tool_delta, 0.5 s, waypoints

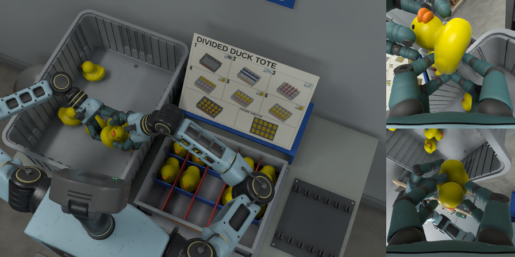R -236 1367 607, -70 70 14, 16 35 -92, 46, tips 19 -31 131, 19 31 131, -19 31 131, -19 -32 131. L -260 1425 635, 72 44 -53, -69 56 -47, 37, tips 18 26 131, 19 -28 131, -19 -7 125, -19 8 126. Base. Camera 1699, -1 91 41, 100 1 0

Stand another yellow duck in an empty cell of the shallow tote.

R500500501500500500476t500513500i500488500m500488500r500512500 L500500500500500500486t500486496i500522494m500501500r500499499 B500500500
